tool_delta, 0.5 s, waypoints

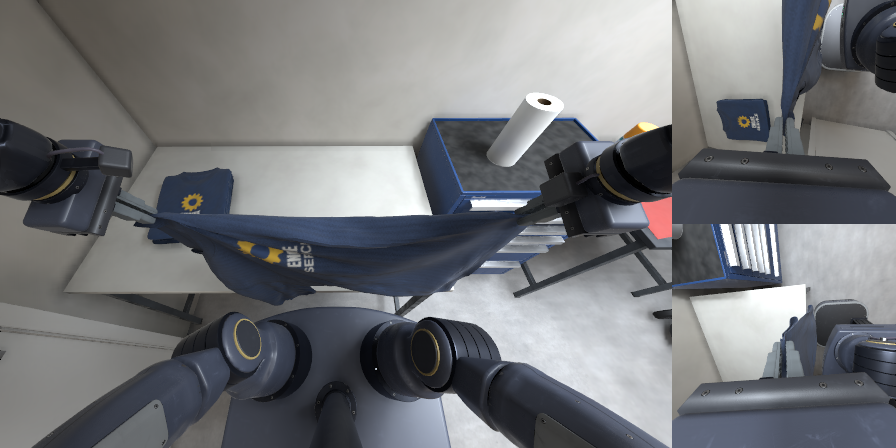R 316 304 212, 0 96 26, 0 26 -96, 6. L -315 303 213, 0 96 27, -1 27 -96, 4. Base. Head 0 57. Camera 1588, 0 84 54, 100 0 0

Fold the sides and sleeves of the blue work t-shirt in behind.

R502508538495500500499 L502508539495500500496 B500500500 E499498
